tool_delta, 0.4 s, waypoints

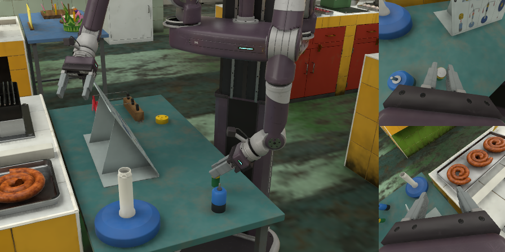R -351 455 1215, -12 65 -75, -99 0 16, 70. L 90 686 1153, -73 65 21, 26 -1 96, 25. Base. Camera 766, 0 42 91, 100 -1 0

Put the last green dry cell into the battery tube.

R500500500 L569448480501501499475 B500500500
